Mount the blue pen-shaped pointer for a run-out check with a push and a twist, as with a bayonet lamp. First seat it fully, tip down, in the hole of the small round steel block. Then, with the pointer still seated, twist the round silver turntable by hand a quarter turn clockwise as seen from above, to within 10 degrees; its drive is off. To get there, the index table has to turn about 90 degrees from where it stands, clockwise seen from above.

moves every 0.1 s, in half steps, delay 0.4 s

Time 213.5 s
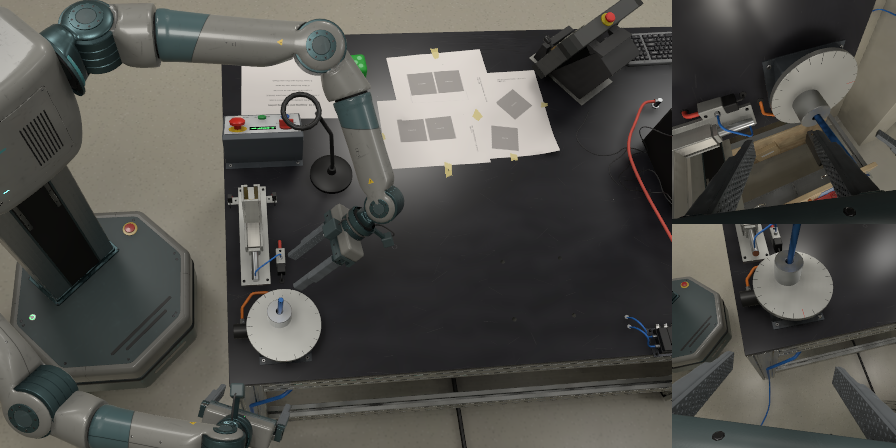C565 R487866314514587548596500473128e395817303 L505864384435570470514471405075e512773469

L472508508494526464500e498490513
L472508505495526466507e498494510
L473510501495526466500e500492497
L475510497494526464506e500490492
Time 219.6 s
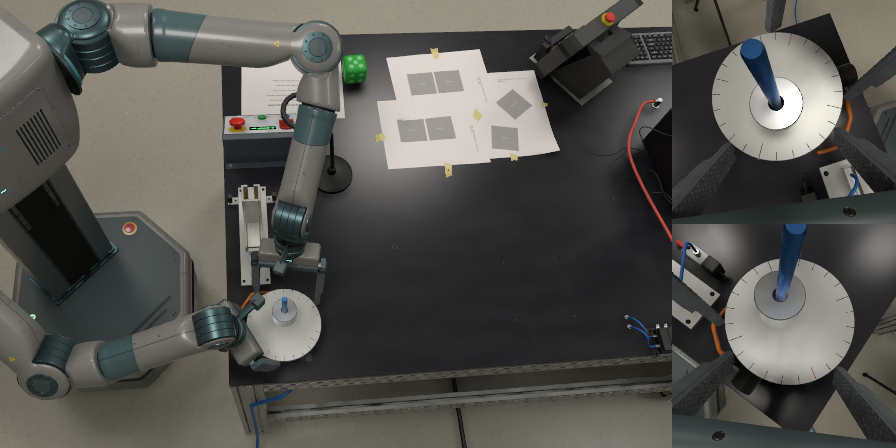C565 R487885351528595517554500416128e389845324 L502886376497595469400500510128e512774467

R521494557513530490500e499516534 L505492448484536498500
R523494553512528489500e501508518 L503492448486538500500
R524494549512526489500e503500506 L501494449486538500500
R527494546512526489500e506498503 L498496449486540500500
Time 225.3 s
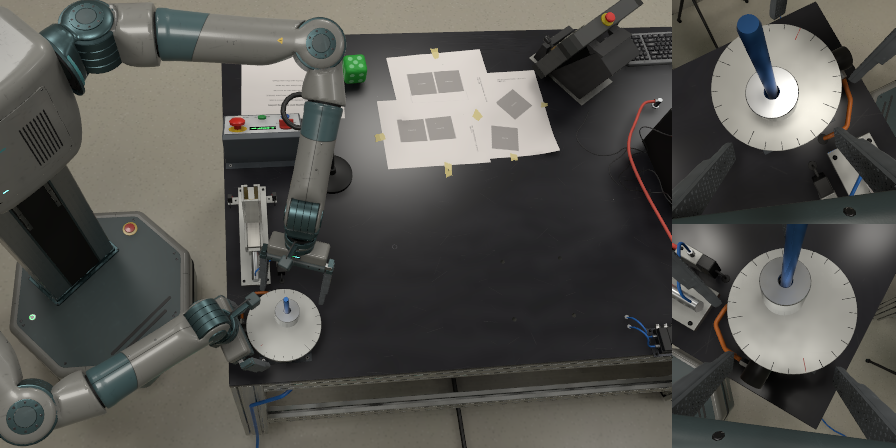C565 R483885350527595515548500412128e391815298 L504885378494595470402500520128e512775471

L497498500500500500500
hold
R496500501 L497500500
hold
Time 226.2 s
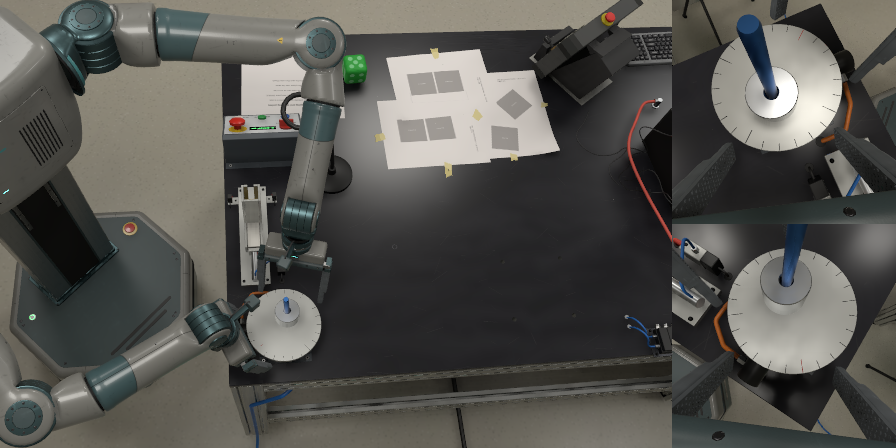C565 R483886350527595516550500414128e391815298 L504886379495595469401500517128e512775471

R508498506 L495498489
R510498510500500497500 L493498484499500501500
R512496513 L493496481496500501500
R512496516503500494500 L493494479494502500500
R515494522504498493500 L492494474492504500500
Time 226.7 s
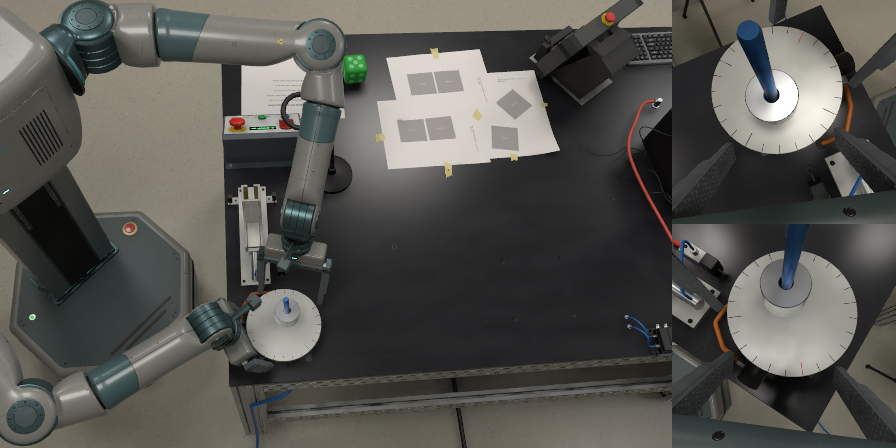C565 R484886350527595516550501414128e392815298 L504886377495595469401500517128e512775470

R516494529509496492500 L492492466490504498500
R519494537509498492500 L494490459487506498500
R520494541511498492500 L497488456486508497500
R522494549511500492500 L498488452485510495500
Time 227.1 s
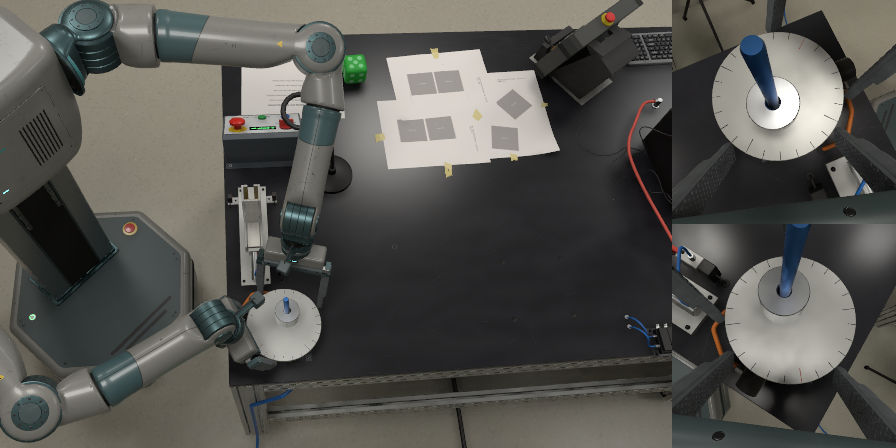C565 R486886351528595515549500413128e393815300 L503886376494595469401500517128e512776468

R520494553513504493500 L501488452485514495500
R517494556513506493500 L504486449485518495500
R517494556514508492500 L504486449485522495500
R519494554514510492500 L505488448485526495500
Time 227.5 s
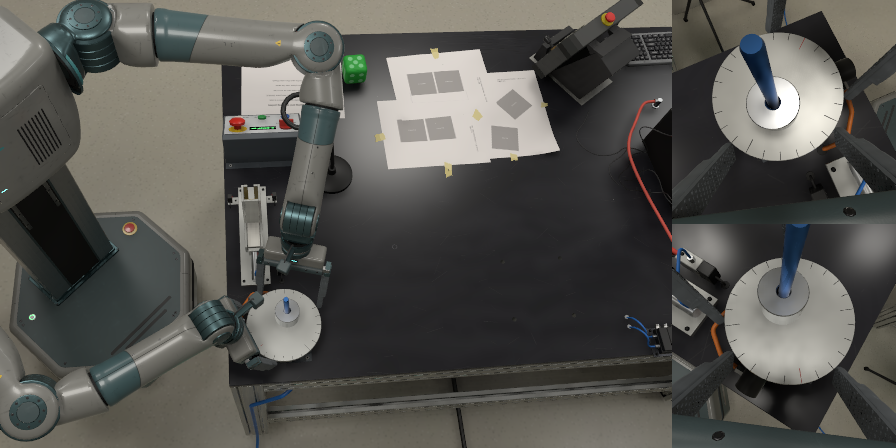C565 R486886351529594516549500413128e393816300 L503886376494595468401500517128e512776469

R519494554513516490500 L505488448485530495500
R520494556513520490500 L504490446483534497500
R521494554513522490500 L503490448484536498500
R523494553513524490500 L503492448483538500500
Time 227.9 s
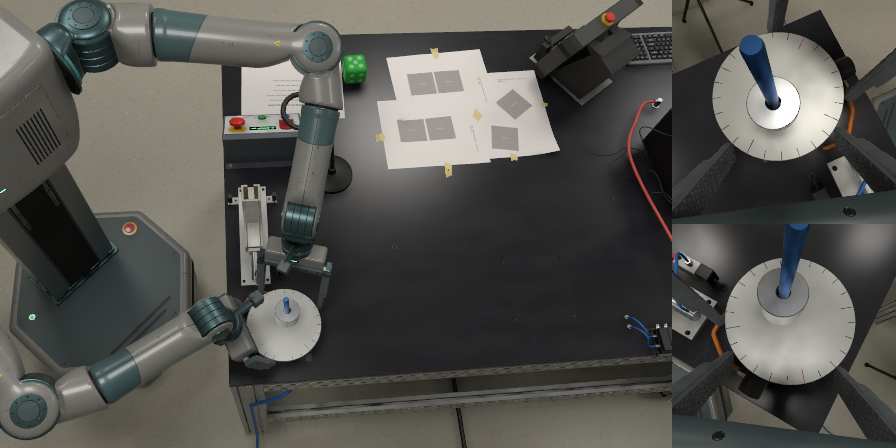C565 R486885352529595515545500411128e393816300 L504886376494595469402500520128e512776468

R523494550510526490500 L500492448484540501500
R524494549510526490500 L500494448484540501500
R526494547512526489500 L497494448487538501500
R527494546510526487500 L494496450487538501500
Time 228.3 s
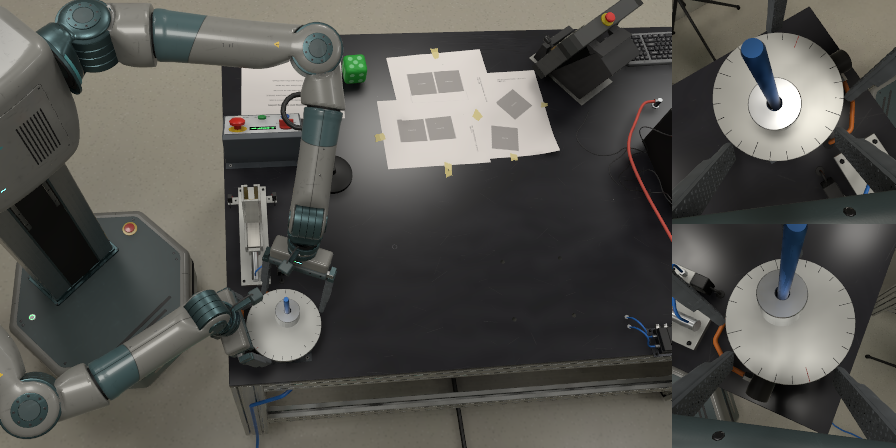C565 R485885354531594512535500406128e393818301 L505886375491595470405501531128e512776467

R529494544510528487500 L493498449487540501500e498520469
R529494542509528489500 L490498449487540504500
R530496540509530489500 L486500450487538504500
R532496539509530489500 L483500453489536503500
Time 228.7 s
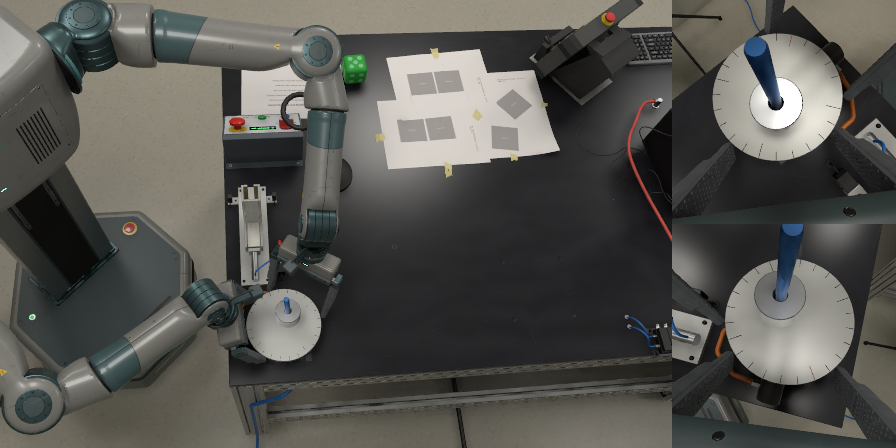C565 R485885356532595507521500402128e394820303 L508885374486595471411500546128e512778466

R533496535507530487500 L480502453490536504500
R535496530507528487500 L478502454490536504500
R536496526506528486500 L476502454491538505500
R536496523506528489500 L476504454491538505500
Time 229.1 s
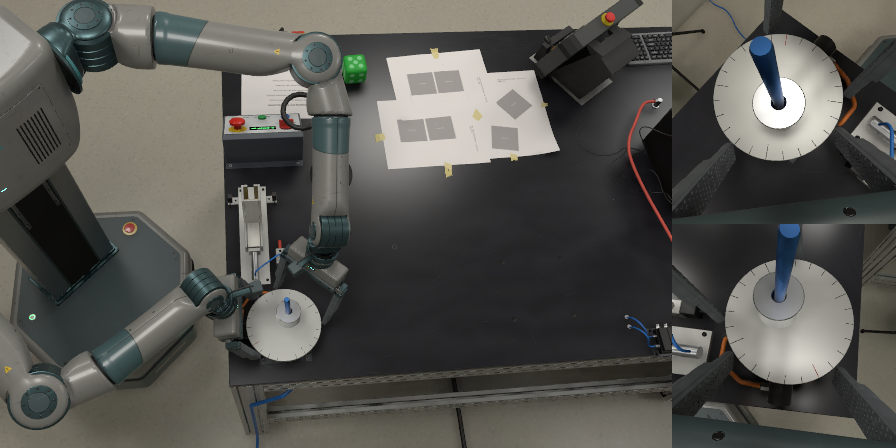C565 R484885359533594502505500400128e395822306 L510885373481595474420501560128e512779463

R538496522505530487500 L474504456491540505500
R538496519505530487500 L473506454493540507500
R538498516503530486500 L471506456493540507500
R539498515505530487495 L468506455494540508495
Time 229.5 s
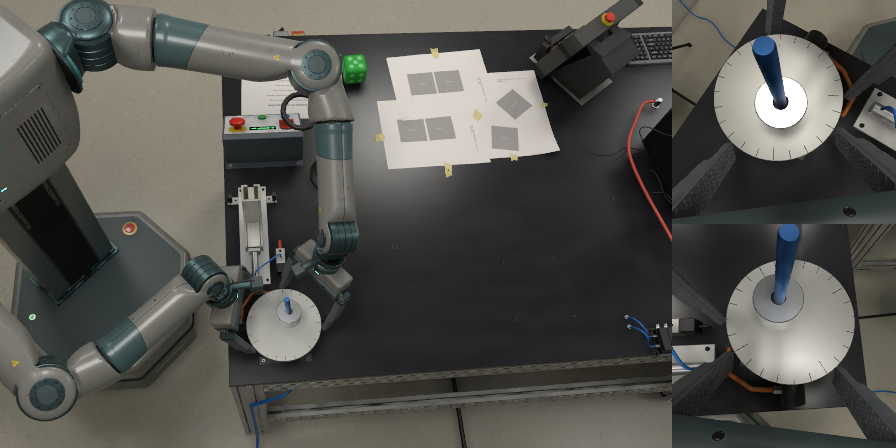C565 R484885361533594497489500401128e396825310 L512885371478595477430501571128e512781459

R539498512502528487500 L467506457494538508500
R538498508502524487500 L464508460494532508500
L460508464494524508500
hold
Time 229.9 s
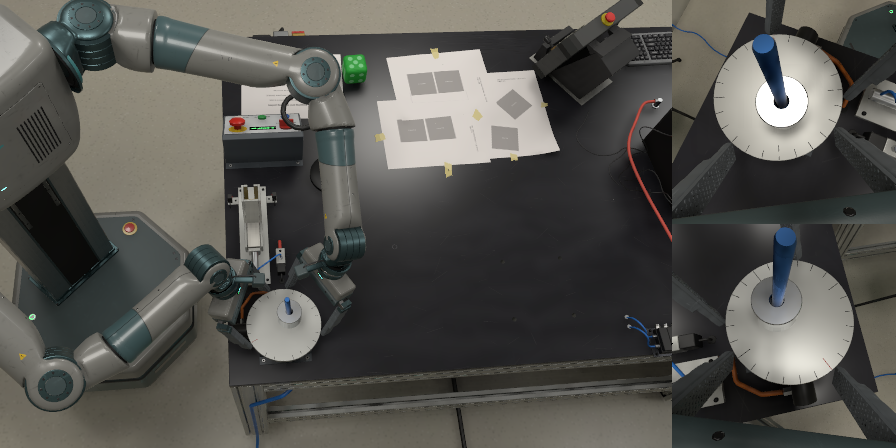C565 R485885364532594492474500403128e398827314 L514885369475594479441502581128e511783456

hold
hold
hold
hold
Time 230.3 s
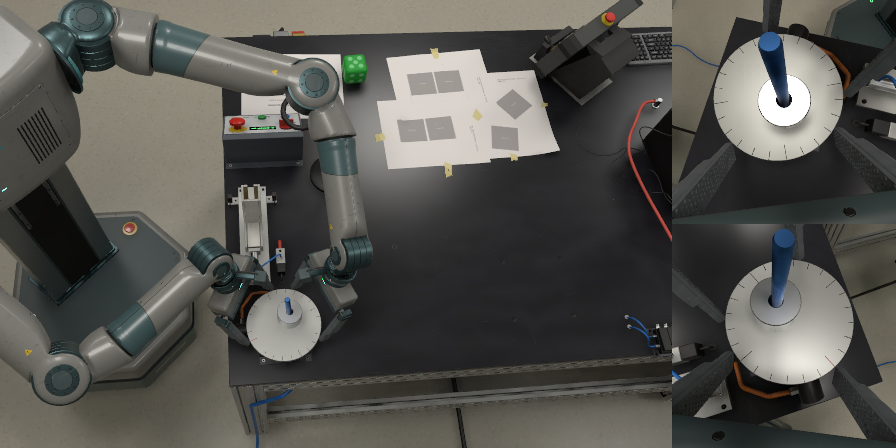C565 R485885365531594489466500406128e400828317 L515885367473595484451501587128e510785451

R531500498502508490515 L461508474494510508515
R524500496500506492500 L465508478496508507500
R516502496500504494500 L475508485497504506500
R506504497500502497500 L485506493500502503500
R491504503500502500500 L499506501501500501500
R481506507500500503500 L510504510501498501500
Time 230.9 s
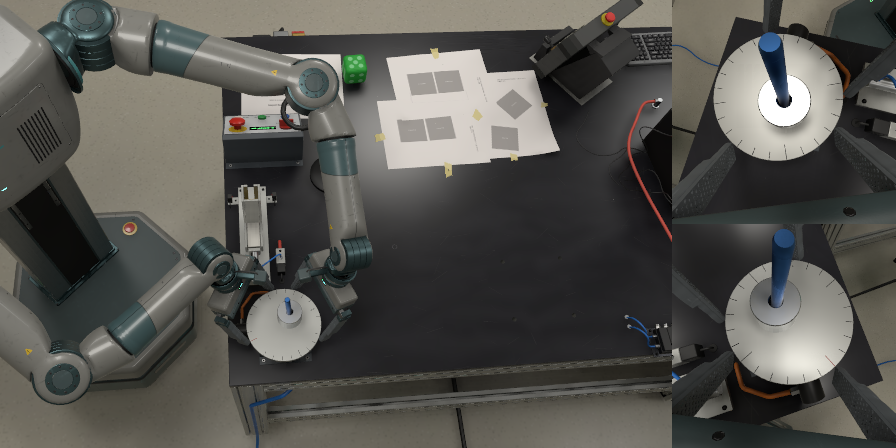C565 R485885365531594489465500406128e400828317 L515885367473595484452501588128e510785451

R476506504500494503500 L511504514501490501500
R476498498501484501500 L505498520500482500500
R480496491500472500500 L491494525500472500500e505486531
R486496483501464499500 L484494527500464500500
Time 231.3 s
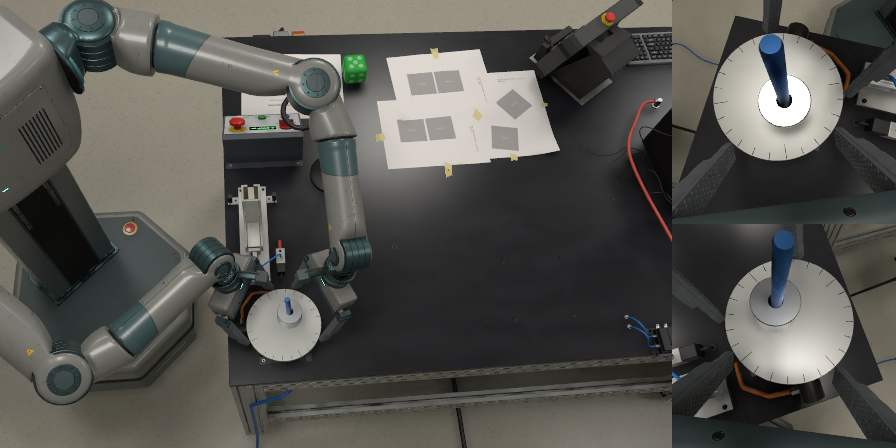C565 R485885365530595489465500406128e400828317 L515885367473595485452501588128e511784451

R491498476500460500500 L480498525500460500500
R495498469500458500500 L480498519500458500500
R496498467500458500500 L477498516500458500500
R498498469501460499500 L476498515500460500500
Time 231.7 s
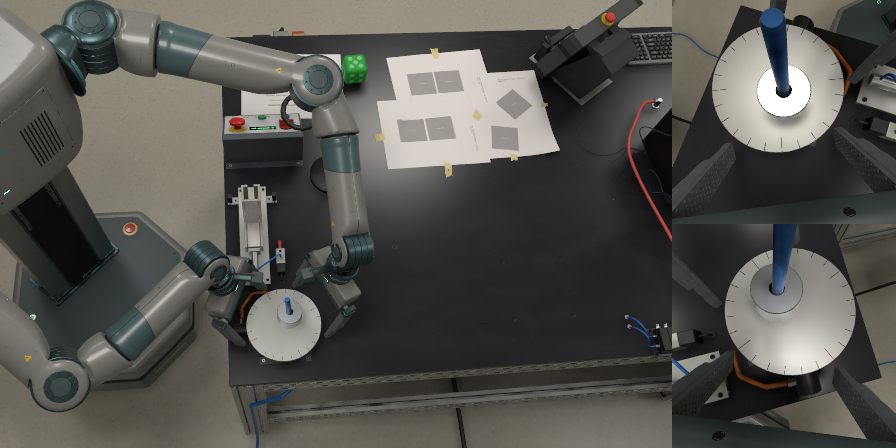C565 R482886365529595492473500404128e398828315 L516886370474595483444500583128e511783455

R499498473501466499500 L479498512500466500500
R499498482500472500500 L481498509500472500500
R499498490 L487498507
R499498496500492500500 L493498504
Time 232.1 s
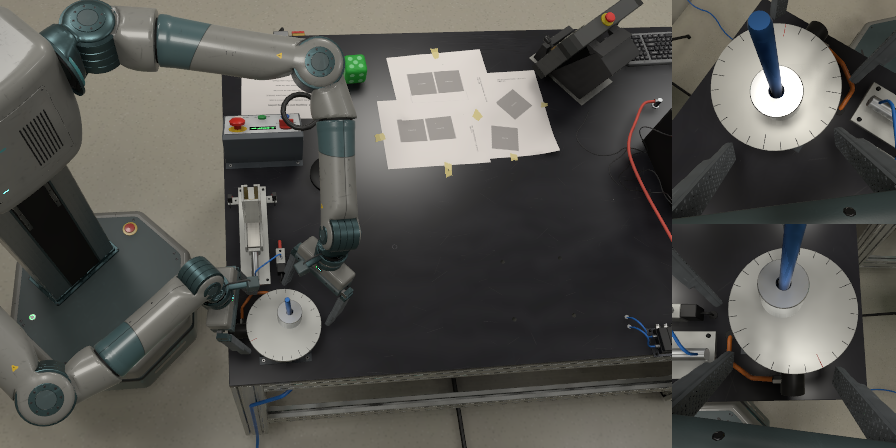C565 R481886360531595499498500400128e394825307 L513886374480595477424500565128e512780463

hold
hold
L497498500500500500500
hold
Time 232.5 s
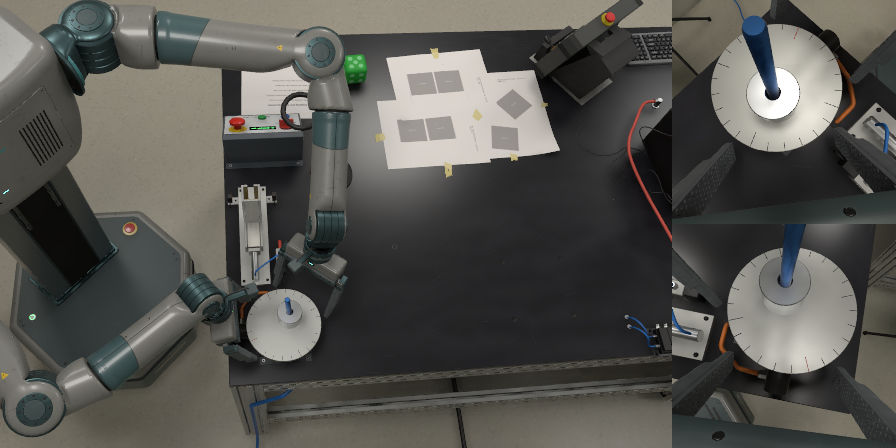C565 R481885357530595505516500401128e392822303 L510886376484595474414500551128e512777467

L497498500
R500498500 L496498498
R503500500 L494498494
R507498502 L492498491
R508498503 L492498489
R511496503 L489498488
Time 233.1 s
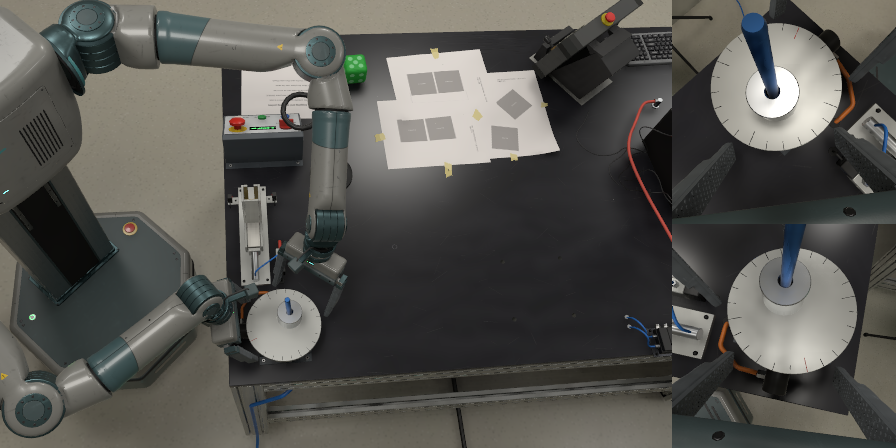C565 R481885356530595505517500402128e392822303 L510886376484595473413500550128e512778467

R513496505500500497500 L489496486497500500500
R515496505502500493500 L486496483496500501500
R517496506502500493500 L483496480494502503500
R518494510503500492500 L481496474491504503500
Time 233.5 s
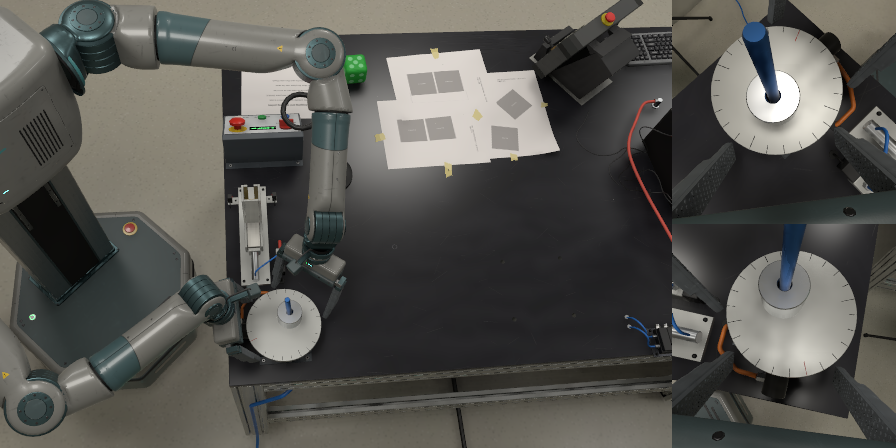C565 R482886356530595505517500402128e393821303 L509886375484595473414500550128e512778466

R524494516504500490500 L480494467490506504500e499508487
R528492520506502489500 L478494463489508503500
R529492525509502489500 L478492460489510503500
R529492530509506489500 L478492457487514501500
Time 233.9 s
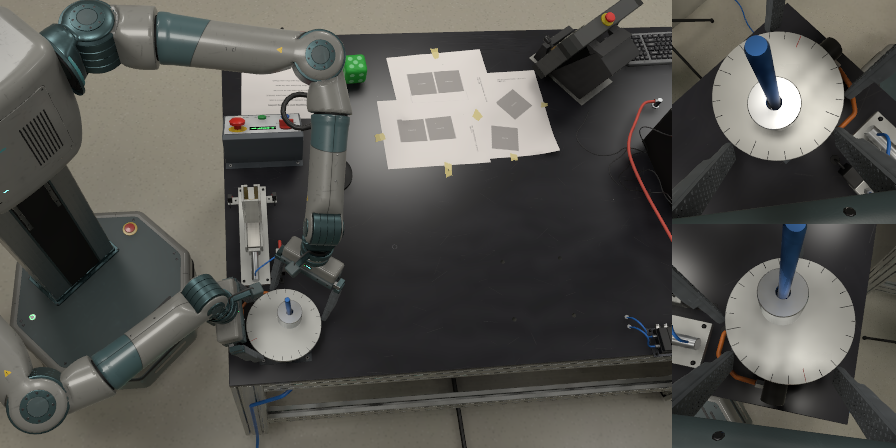C565 R484885357532595505517500401128e393822304 L509886374484595473413500550128e512778465

R530492535509508489500 L481492457487516501500
R529492536510512487500 L483492456487522501500
R530492537510514487500 L483492456487524501500
R530492535509518489500 L483494453486528503500
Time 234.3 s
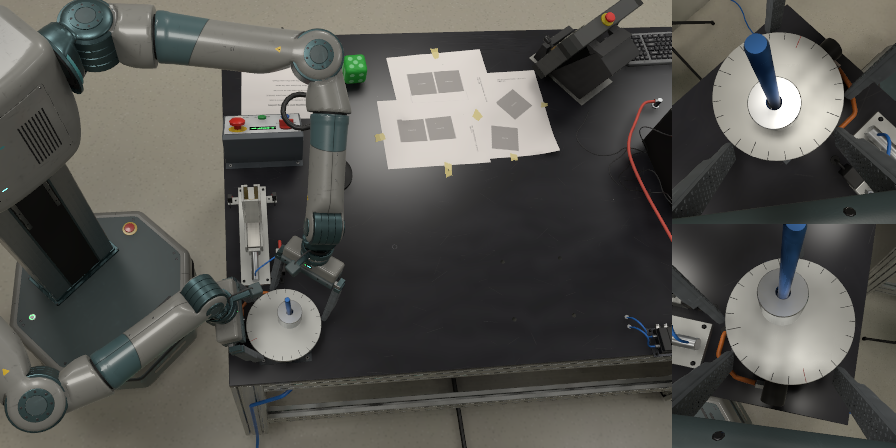C565 R484885357532594505517500401128e393822304 L509886374484595472413500550128e512778465

R530492535509520489500 L483494453487532504500
R532492533507522487500 L483496453487534504500
R532494533507524487500 L483496453489538505500
R532494530507524487500 L481498451489538505500
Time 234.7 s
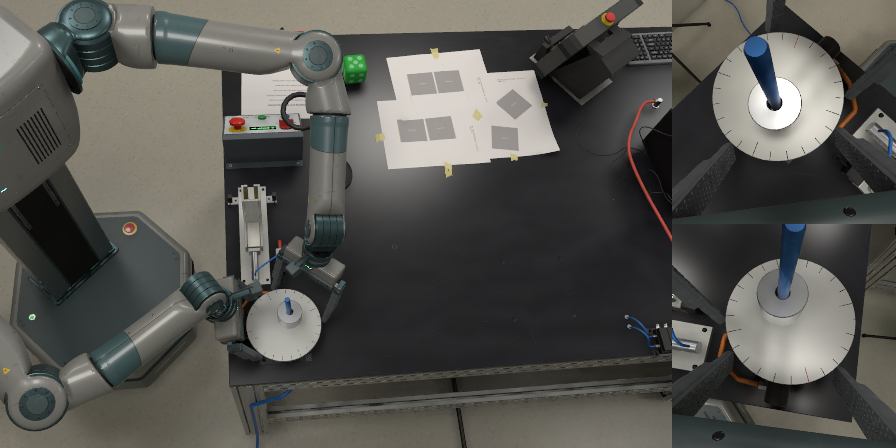C565 R484885358533594504512500401128e393823305 L509886373484595473416501554128e512778464

R533494529506526486500e514514526 L480498453489540505500
R535494528506528486500 L478500451490540507500
R535494525506528486500 L476500454490538507500
R536496523506528486500 L473502454490536507500
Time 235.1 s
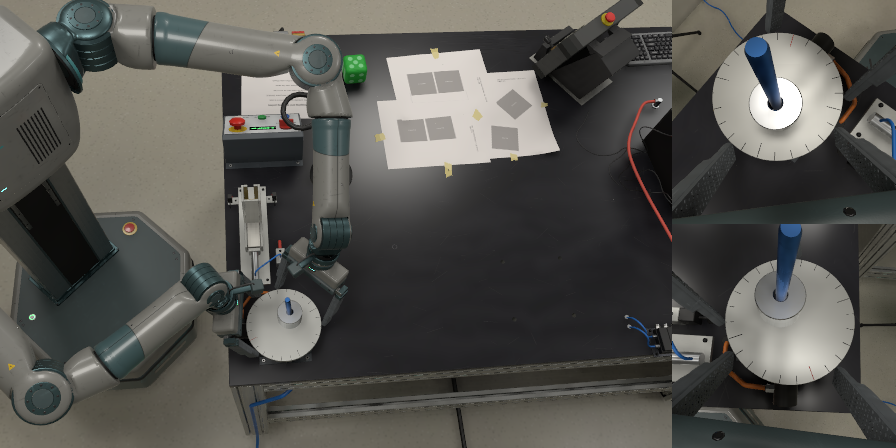C565 R484885360533595500499500400128e395824308 L511886372481595475422501563128e512780462

R539496521503530486500 L471502456491536505500
R538496516505528487500 L468504455491536508500
R538496514503528486500 L466504458493536507500
R538496511503526486495 L464506460494536508495
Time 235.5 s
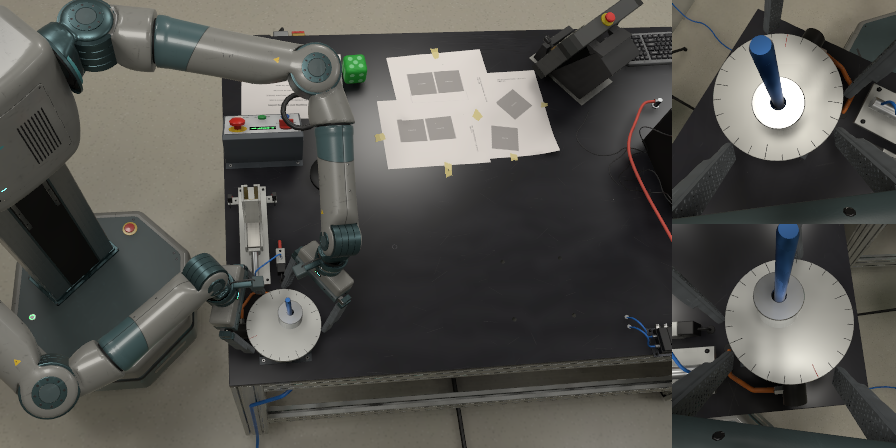C565 R484885362533594496486500401128e397825311 L513885370476595478433501574128e511782458

R539496507502522487500 L464506462494532508500
R537498504502514487500 L463506464494528508500
hold
R535498499 L460506467
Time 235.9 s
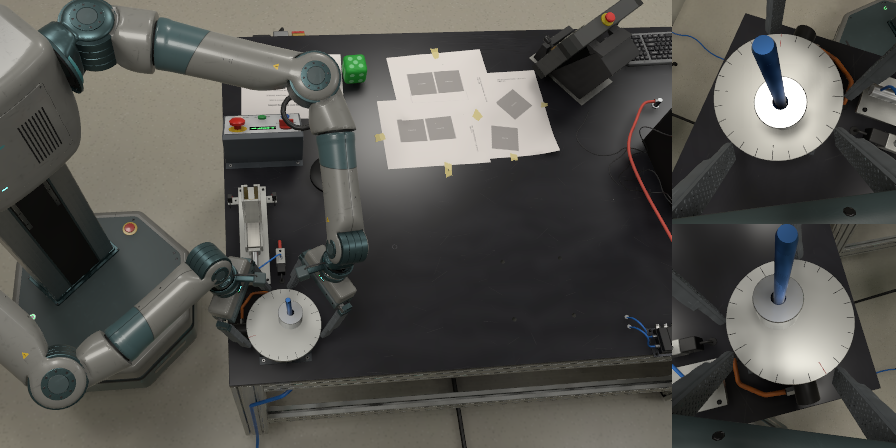C565 R485885364532594491471501404128e399828315 L514885369474595481444501583128e511784454

hold
hold
hold
hold
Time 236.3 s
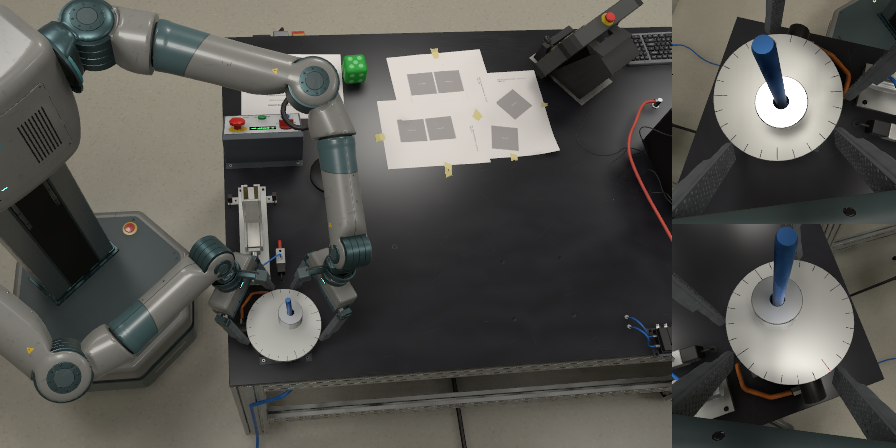C565 R485885365531594488464500407128e400828318 L515885368473595483451502587128e510785452

R535496499502508487515 L460506467496518510515
R535496499502512487500 L458506465496522510500
R537498501502516487500 L460506464494524511500
R537498501503520486500 L458508462494528511500
R537498501500522486500 L458508462493530510500
R538498499500526486500 L458508459494534508500
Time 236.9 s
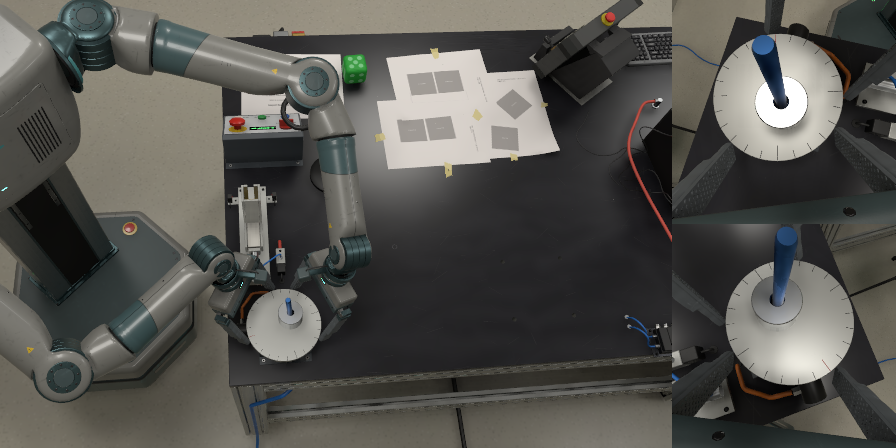C565 R485885365531594488463500407128e400828318 L515885368473595483451502587128e510785451

R538498499500528486500 L458508459496538510500
R540498498500530486500e522496529 L456510459494538511500
R541498497499532487500e529484525 L454510461496536510500
R541500494499534487500e531482526 L453510465496534510500
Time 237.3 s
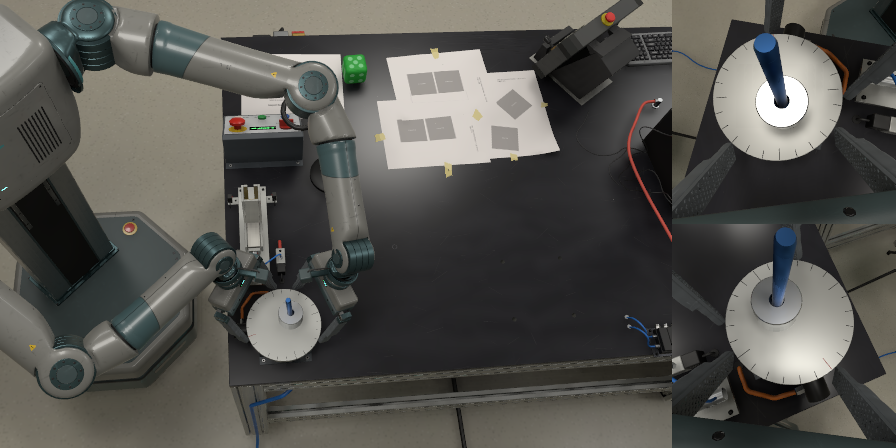C565 R486885366530594486458500409128e401829320 L515885367471595485457501590128e510786449

R543500492499536487500e532480525 L453510465497536511500
R541500488500530489495e528474518 L451512466495538513495
R539500485497526489500e525478518 L450512468495534513500
R536500482496522487500 L448512472497530511500
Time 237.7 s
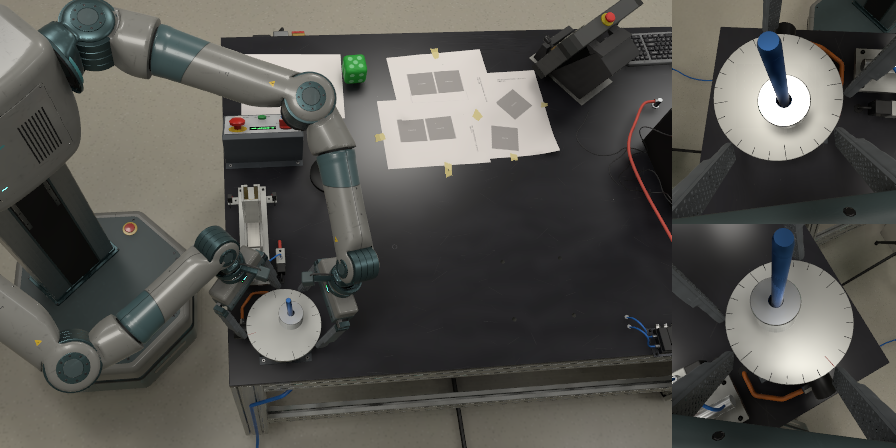C565 R486885368529594483448501415128e404829323 L516885364470595489470501595128e509787444

hold
R533500477496514487500
hold
hold
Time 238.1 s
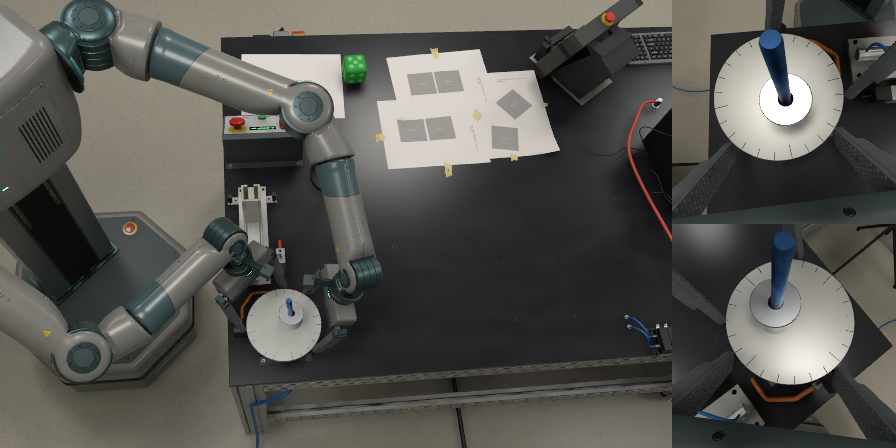C565 R488885370525594479435501424128e408825326 L517885362469595493483502598128e507788438

hold
hold
hold
R526500475496506490515 L454512483498508513515
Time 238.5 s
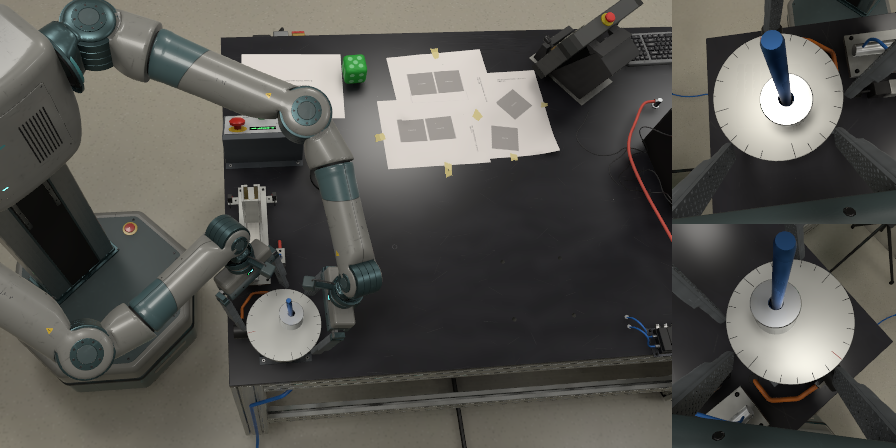C565 R488885371525594478433501426128e409825327 L517885362469595495487501599128e507788436

R519502474496504493500 L461512488500506511500
R510502479496500496500 L472510494501502507500
R502504487499498499500 L484508498501498504500
R490504498500496500500 L499506501503496500500
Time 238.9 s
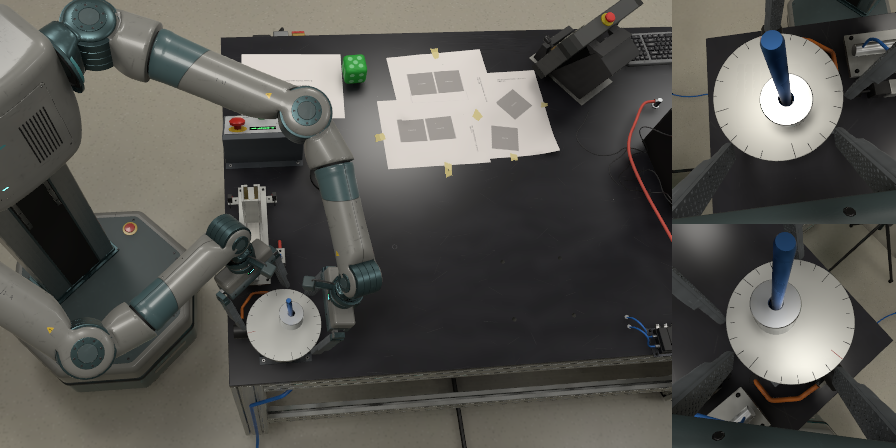C565 R489885371525594478432501427128e409825327 L517885362469595495487501599128e507788436

R479504507501494501500 L513504505503496500500
R473504506499490501500 L515502507501490499500
R474500505499484501500 L512496516500482500500e505492517
R482498501499474499500 L504494527499474499500e512490536
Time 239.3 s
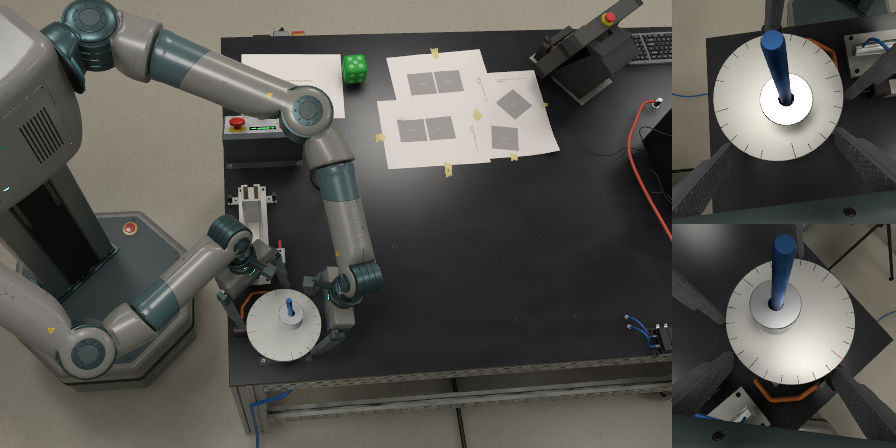C565 R489885371523595479432500427128e409825328 L517885362469595495487501599128e507788437

R485496493500468500500 L496496531500468500500e510490548
R483498483500464500500 L491498528499464501500e512496547
R485498476500464500500 L488498522499464501500
R485500473500462500500 L487498518500464500500
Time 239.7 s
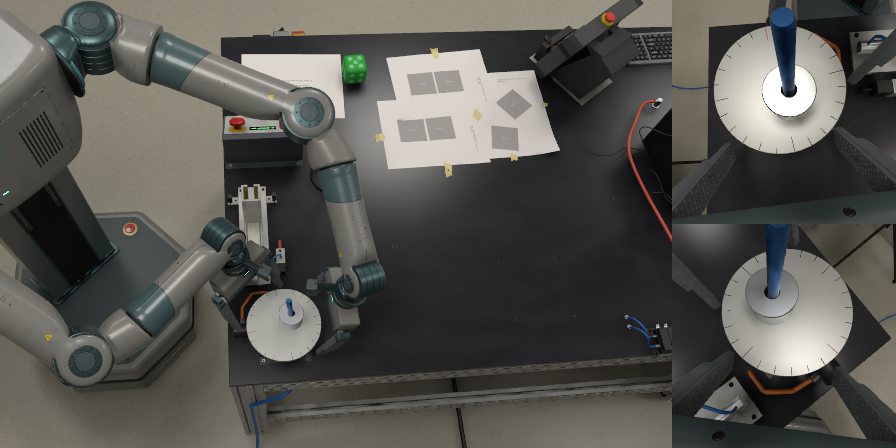C565 R485886371524595481437500422128e408825326 L519886363470595494480499598128e508788438

R486500471500462500500 L484498515500464500500
R489498474501464499500 L484498518500462500500
R491498476501466499500 L483498519500464500500
R492498480500470500500 L484498518500468500500
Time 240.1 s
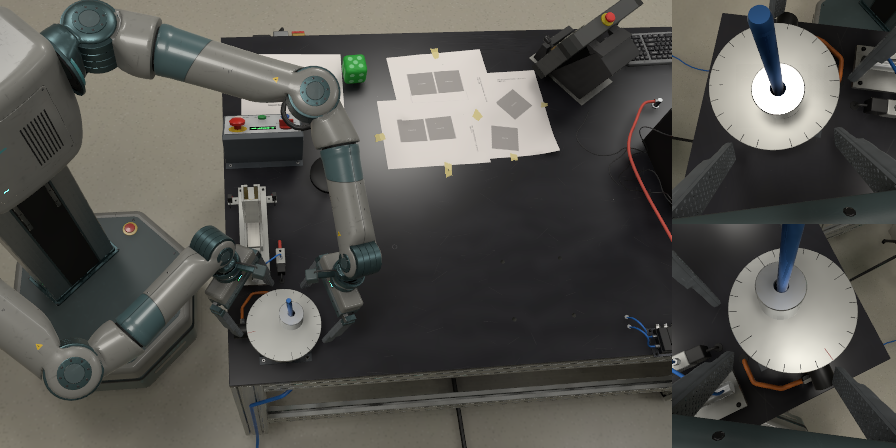C565 R483885369528595486456500410128e404824319 L518886368472595487459500591128e510785448

R493498484500474500500 L486496514500476500500
L491498508500486500500
R497498494
L497498500
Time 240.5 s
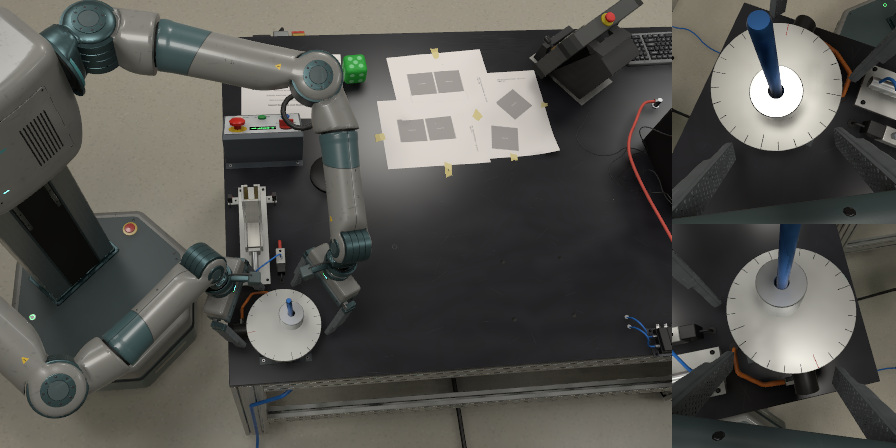C565 R481885364531595493477500403128e400822311 L516886371475595481440500580128e511783456

hold
hold
hold
hold
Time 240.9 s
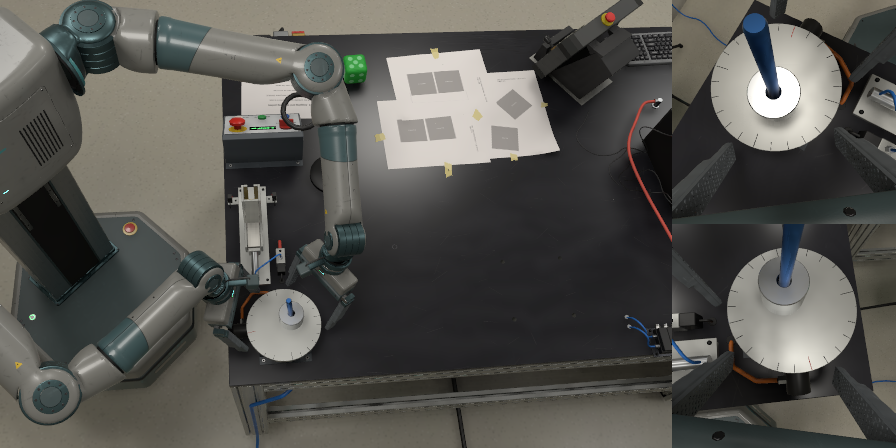C565 R481886362531595495486500401128e398820307 L515886373477595479433500574128e512781460

hold
hold
R499498499
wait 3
R500498500 L494498497
R506498500 L492498494
R508498500 L487498493
R510498499 L487498493
R511496497 L485498490499500501500
R516496496499500496500 L483498488497500503500
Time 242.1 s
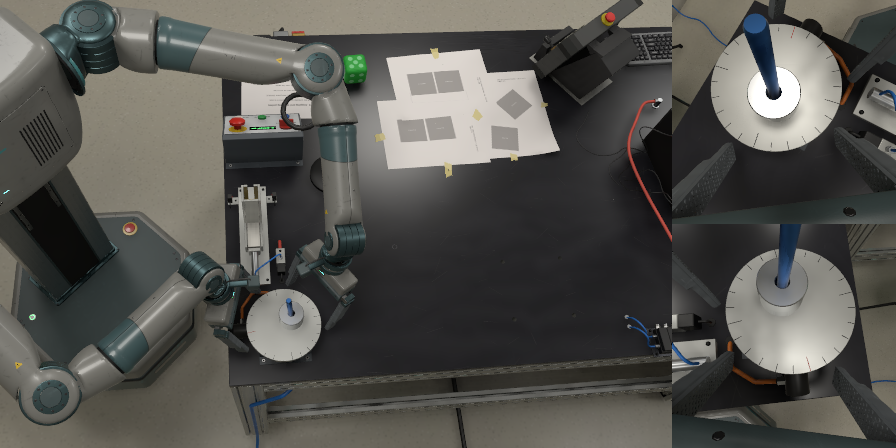C565 R481886362531595495486500401128e398820307 L515886372477595479433500574128e512781460

R517494495499500493500 L481498485496502504500
R520494495500500492500 L478498483496502504500
R524494496500502492500 L472498477496504504500
R530492499502504490500 L468498472493508504500
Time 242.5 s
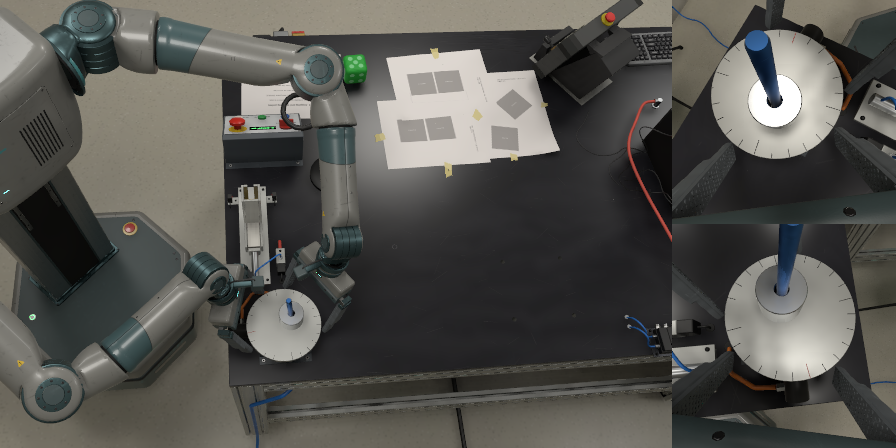C565 R484885362531595496486500401128e399820308 L513886371477595479433500574128e512782459

R532492502502504487500 L468498470491510505500
R534492506503506486500 L465496467491512505500
R535492508505508485500 L467496462490516504500
R535490511506512486500 L468496461489520505500
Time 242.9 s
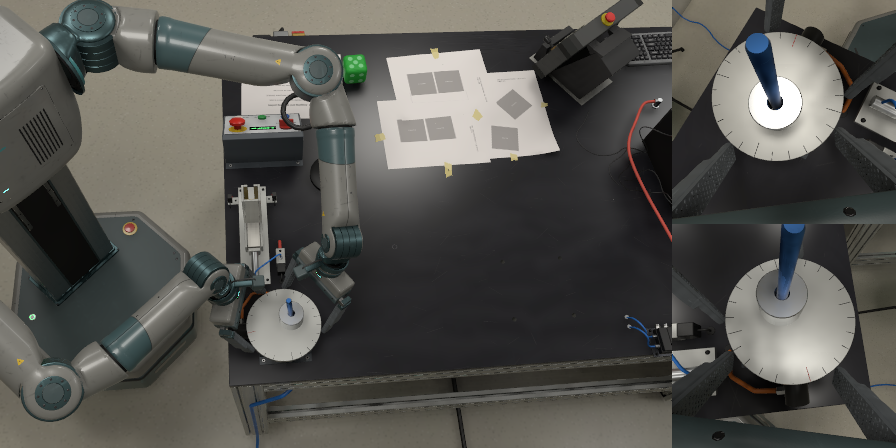C565 R484885362532595495486500401128e399820308 L513886371476595478433500574128e511782458

R537490512506516486500 L468496458489524505500
R537492512505518487500 L468496458490528507500
R537492512503522486500 L468498458490530507500
R538492511503524486500 L468498455490532507500
